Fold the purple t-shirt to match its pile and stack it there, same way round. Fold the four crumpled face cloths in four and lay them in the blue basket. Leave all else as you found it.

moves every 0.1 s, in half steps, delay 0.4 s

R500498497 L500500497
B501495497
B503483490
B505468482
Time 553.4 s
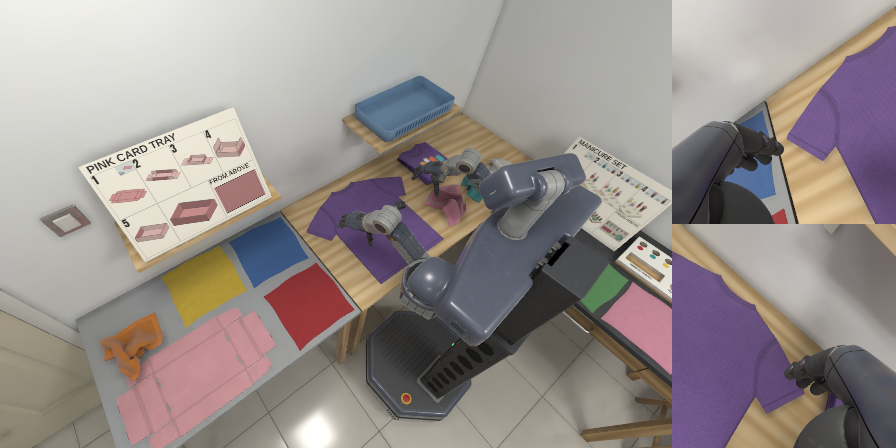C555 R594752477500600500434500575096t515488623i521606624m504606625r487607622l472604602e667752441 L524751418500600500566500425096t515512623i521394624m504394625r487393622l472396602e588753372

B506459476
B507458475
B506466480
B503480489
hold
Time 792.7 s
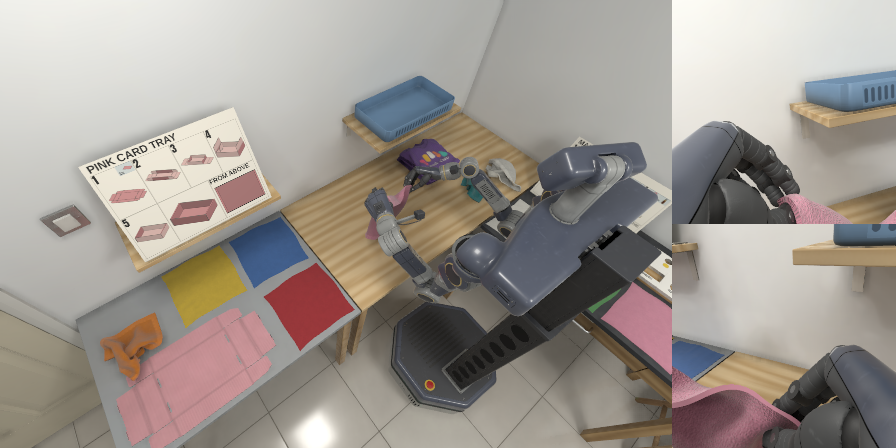C555 R578748471444575465428477566000t516538626i523552626m504553626r488547621l472549609e679764440 L546726435531567568553547429002t513458622i521442625m504441625r487446622l473444609e586767372

R523480506517496489500 L516538496494508483500
R521480504517496489500 L516536496496508484500
R520482503516496490500 L517532497496508487500
R518482501514496492500 L516532499496508487500
R514484500511498492500 L514528500496508487500
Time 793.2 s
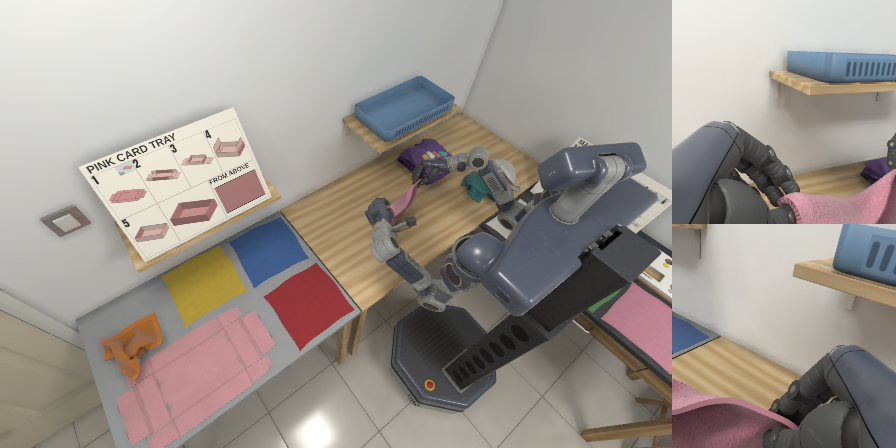C555 R585743475455586478423475558000t516538626i523552626m504553626r488547621l472549609e680761448 L551736433548563561553534422002t513458622i521442625m504441625r487446622l473444609e589769365

R511488500510498493500 L513524499496506490500
R506492500507498496500 L510514499
hold
L501498499
L499498499501500499500
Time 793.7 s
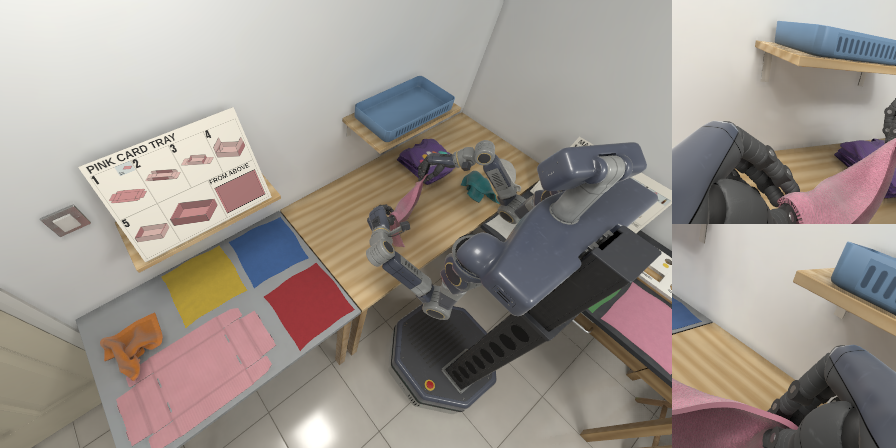C555 R589739476462592487419474553000t516538626i523552626m504553626r488547621l472549609e680757453 L555744433558560555551526418002t513458622i521442625m504441625r487446622l473444609e592770359

hold
hold
hold
hold
hold
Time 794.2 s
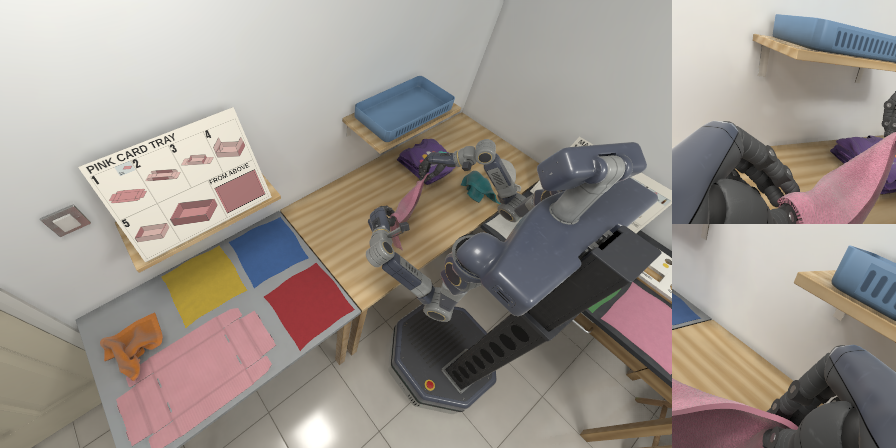C555 R589739476462592488419474553000t516538626i523552626m504553626r488547621l472549609e680757454 L555744433559559555551526418002t513458622i521442625m504441625r487446622l473444609e592770358

hold
hold
hold
hold
hold
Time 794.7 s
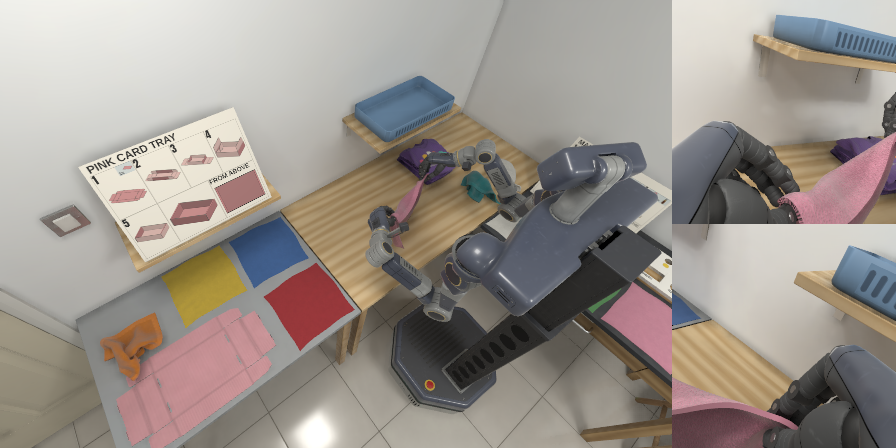C555 R589739476462592488419474553000t516538626i523552626m504553626r488547621l472549609e680757454 L555744433559559555551526418002t513458622i521442625m504441625r487446622l473444609e592770358

hold
hold
hold
hold
hold
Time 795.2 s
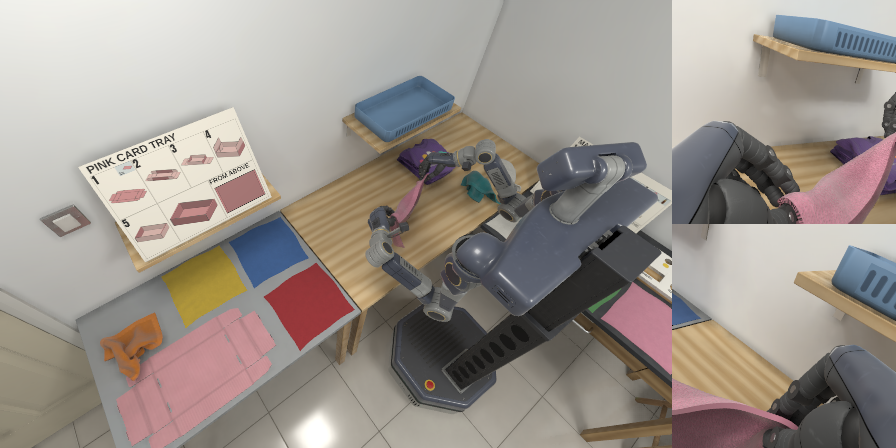C555 R589739476462592488419474553000t516538626i523552626m504553626r488547621l472549609e680757454 L555744433559559555551526418002t513458622i521442625m504441625r487446622l473444609e592770358

hold
hold
hold
hold
hold
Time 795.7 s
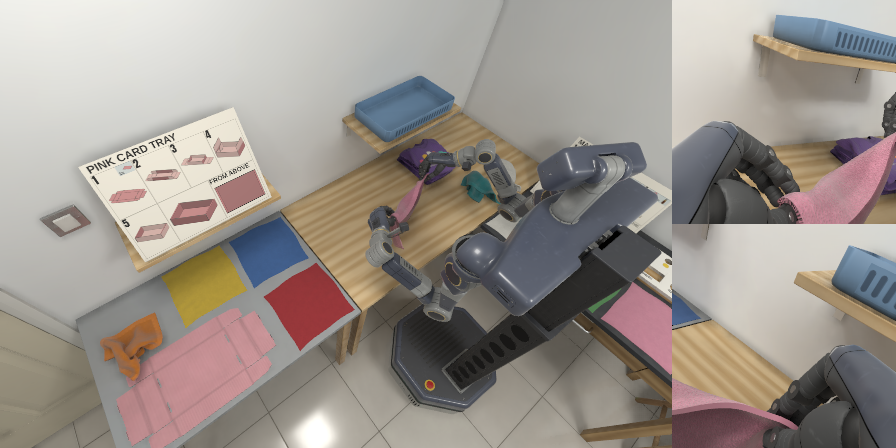C555 R589739476462592488419474553000t516538626i523552626m504553626r488547621l472549609e680757454 L555744433559559555551526418002t513458622i521442625m504441625r487446622l473444609e592770358

hold
hold
hold
R494508503497500494500 L494508503497500500500
R487518510493500490500 L487518510494500497500
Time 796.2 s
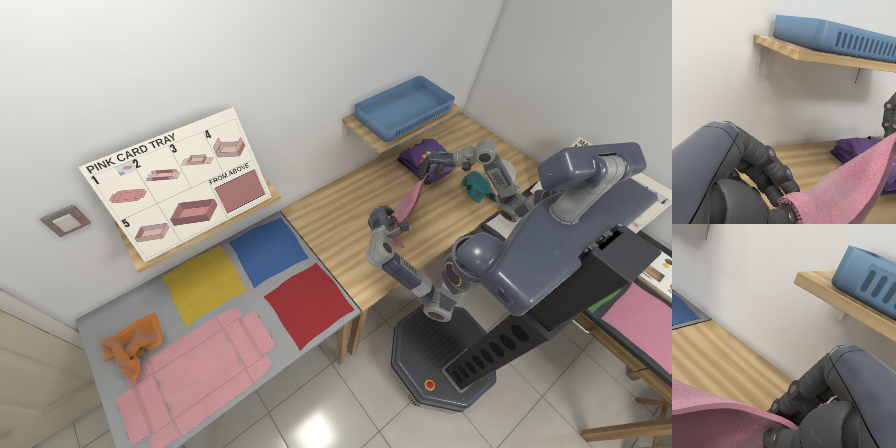C555 R589739476462592488419474553000t516538626i523552626m504553626r488547621l472549609e680757454 L555744433559559555551526418002t513458622i521442625m504441625r487446622l473444609e592770358

R483522514492500489500 L484522513493500496500
R483522514493500490500 L483522511493500496500
R483520511494500489500 L484522510494500497500
R483520511494500489500 L484522510494500497500
R480520514496500493500 L480522514494500497500
R477522517499500496500 L476520518494500497500
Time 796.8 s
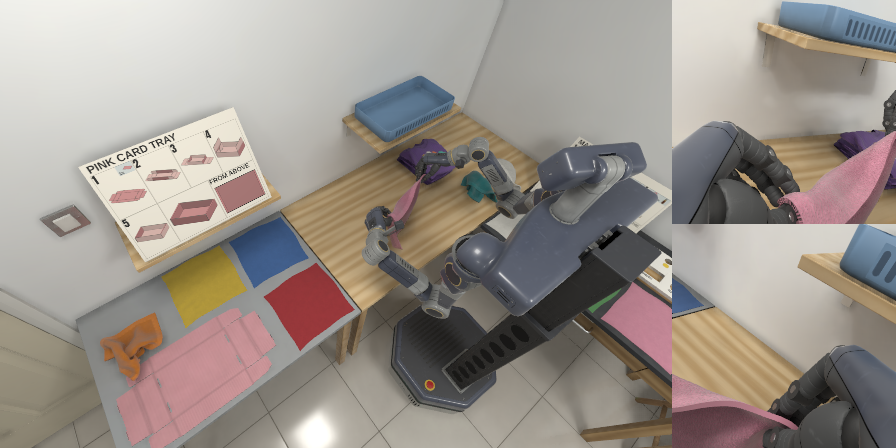C555 R586744479470594483418483554000t516538626i523552626m504553626r488547621l472549609e677754458 L552749436561560552551520417002t513458622i521442625m504441625r487446622l473444609e591769362

R476522518501500496500 L476520518494500497500e489492534
R476524518 L476522518494498497500e489492534
R475522517501502499500 L475522520496498499500
R476522518501502499500 L475520520496500499500
R475520520503500497500 L476520518494500497500
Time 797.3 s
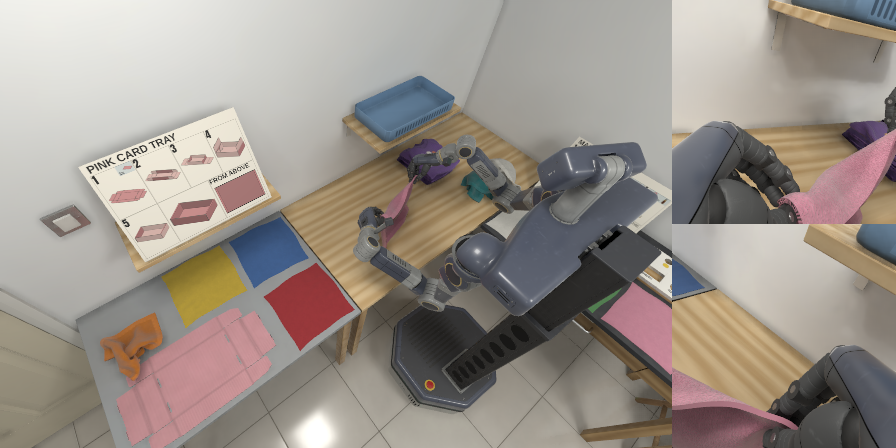C555 R580751484477595480416491554000t516538626i523552626m504553626r488547621l472549609e673751461 L545756441563561548552514415002t513458622i521442625m504441625r487446622l473444609e588768369

R475522520 L475522517
R476526518 L477526517497500500500
R477528517501500501500e494496503 L479528516
R477530517503500503500 L479528516499498501500
R477530517504502504500 L479528516
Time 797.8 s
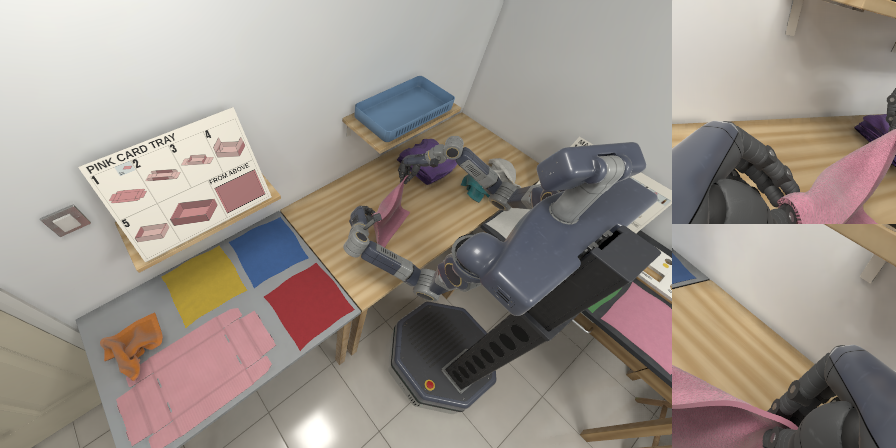C555 R573757489479596481416493554000t516538626i523552626m504553626r488547621l472549609e669750463 L539761446564562546552509415002t513458622i521442625m504441625r487446622l473444609e584766376

R477530517 L479528516
R477530517503500503500 L479530516499500501500
R477530517503500503500 L479530516
R477530517503500503500 L482528516499500504500
R477530517504500504500 L480528514
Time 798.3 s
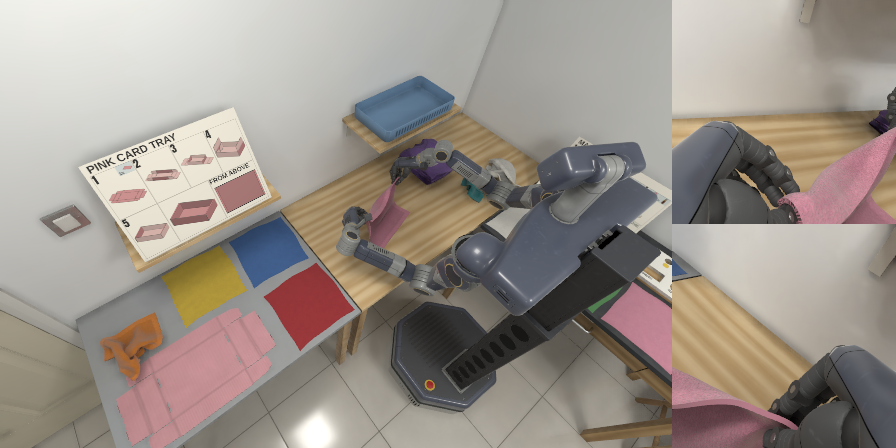C555 R566765494477596483417490555000t516538626i523552626m504553626r488547621l472549609e667749462 L533770450564562546552509415002t513458622i521442625m504441625r487446622l473444609e581765379

R479528516 L482526516
R489516511 L489516508
R497504503
L501498499
hold
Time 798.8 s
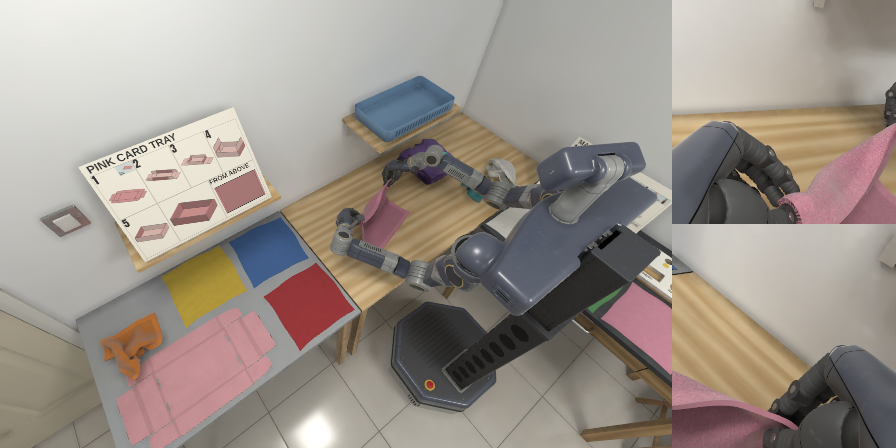C555 R559775500475596485417487554000t516538626i523552626m504553626r488547621l472549609e663749462 L527779456563564545552509415002t513458622i521442625m504441625r487446622l473444609e577763382

hold
hold
hold
hold
hold
hold
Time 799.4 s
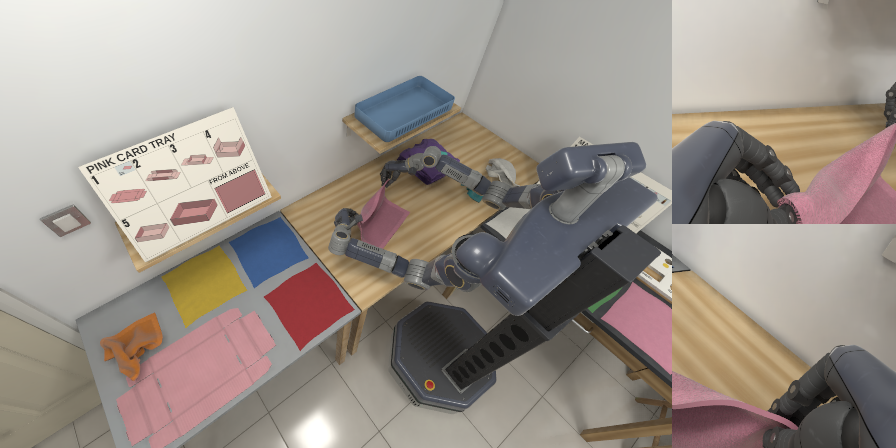C555 R559775500475596485417486554000t516538626i523552626m504553626r488547621l472549609e663749462 L526779456562564545552509415002t513458622i521442625m504441625r487446622l473444609e577763383

hold
R507502490504498504500 L506502492503502506500
R511508483508496508500 L510506484507502513500
R513510479508494508500 L513506482507502516500
R513508479507494510500 L516506482507504516500
R514510480507496510500 L514508483507504516500
R514512480507496510500 L513508484507504516500
R520512480508496511500 L517508483508506517500
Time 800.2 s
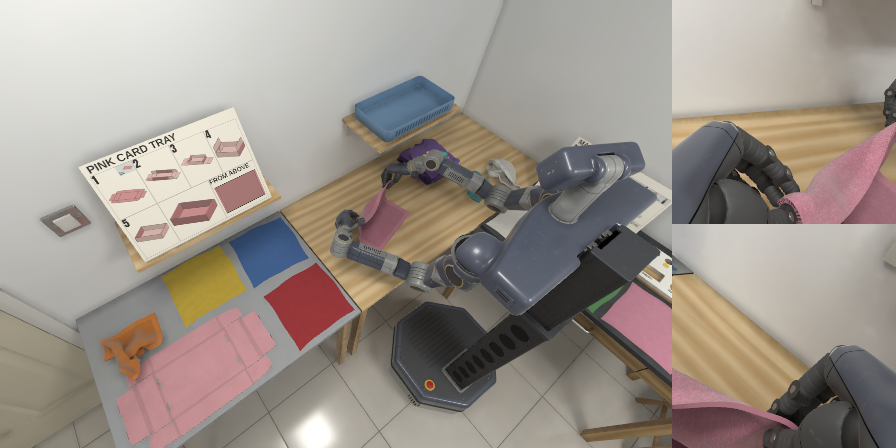C555 R561777497470595489416479551000t516538626i523552626m504553626r488547621l472549609e666753459 L528780453557568547549517415002t513458622i521442625m504441625r487446622l473444609e580764379

R525512480510496513500 L521508482510508521500
R527514479511498514500 L524508484511510523500
R527516479511498514500 L524508484511510523500
R527516479510498513500e531522452 L524510484508508523500
R528514480510498513500 L524510484508508523500
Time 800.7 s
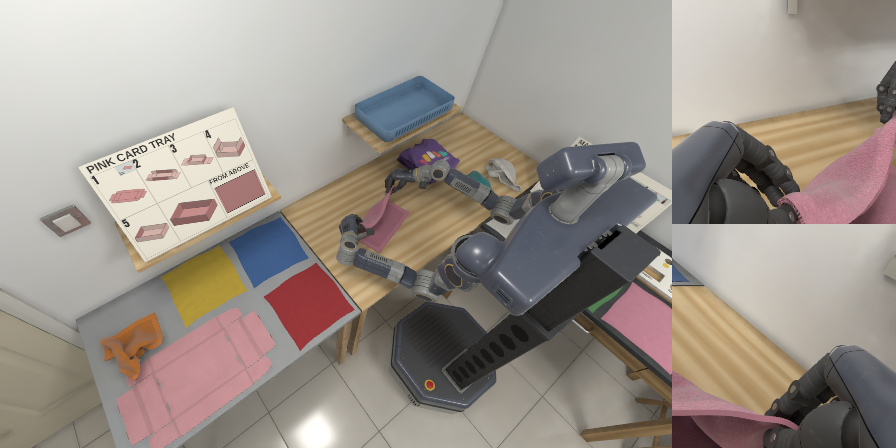C555 R565780493461592495417468546000t516538626i523552626m504553626r488547621l472549609e674760449 L531783449549572549542530414002t514458622i521442625m504441625r487446622l473444609e585767372

R527518482510498513500 L521512484511508520500
R524520482508498511500 L521514484513508518500
R523522483507498510500 L520516486511508520500
R523522483508498511500 L520516486510508518500
R523522483508498511500 L520516486511508517500
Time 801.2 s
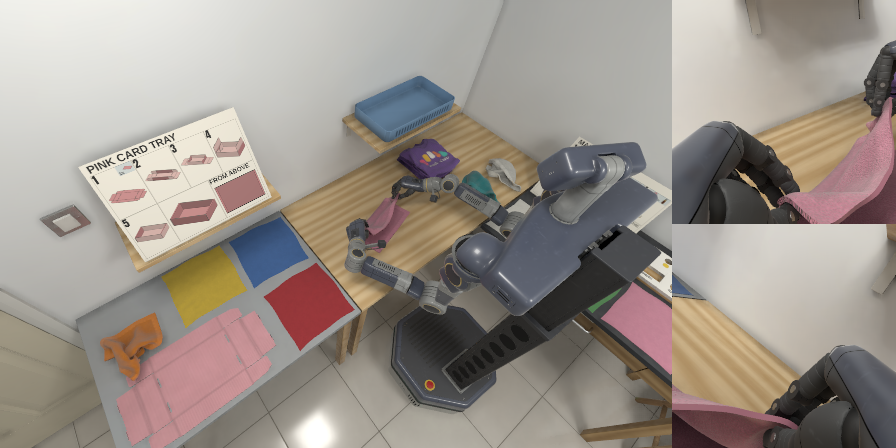C555 R572785487449586504422452540000t516539626i523553626m504553626r488547621l472549609e681766434 L538786445536576553525547415002t514458622i521442625m504442625r487446622l473444609e590769362

R521522484507498510500 L520516486511508517500
R518520487507498510500 L516516487510506516500
R517518489507498507500 L514516489510504513500
R516518490507498507500 L513516490510504510500
R514518489507498507500 L511514492508504508500
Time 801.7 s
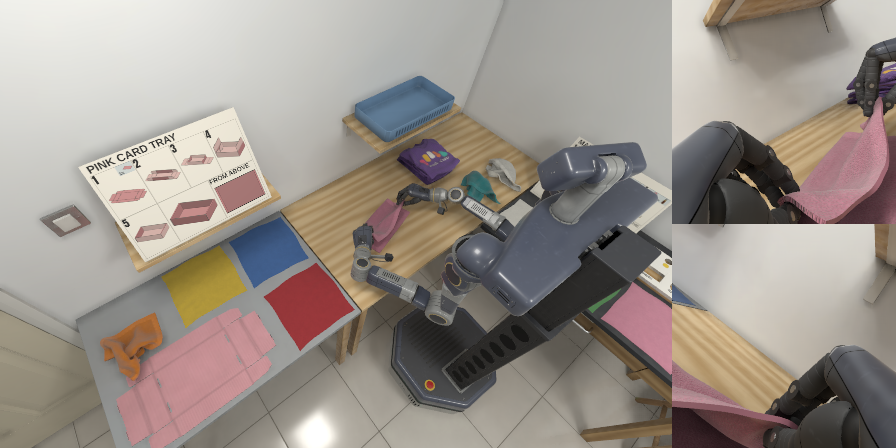C555 R577790484441580509427442536000t516539626i523553626m504553626r488547621l472549609e683769419 L542790442528576558511558419001t515458622i521442625m504442625r487446622l473444609e594770354

R516518490507500507500 L513514490508504508500
R514516489506500506500 L511514492507504510500
R510510493 L507510493504504507500
R503502497501498501500
hold
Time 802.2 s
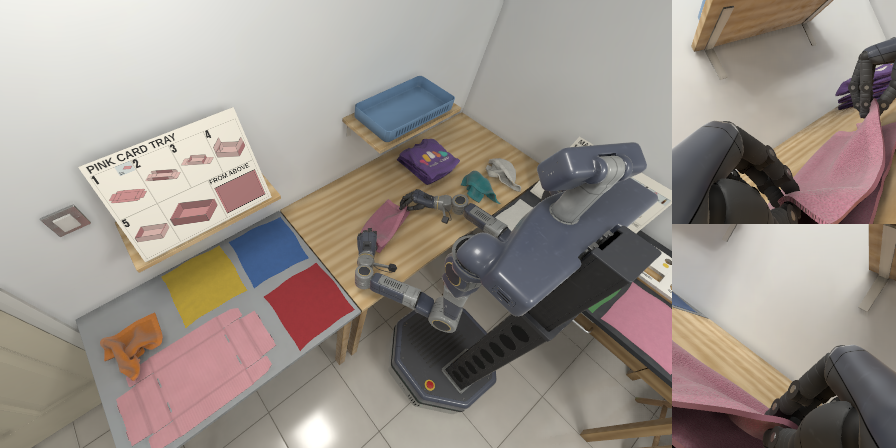C555 R581795481435575514431434531000t516539626i523553626m504553626r488547621l472549609e681770409 L545795439522573564501566425001t515458622i521442625m504442625r487446622l473444609e596770349

hold
hold
L501498499
hold
R500498497
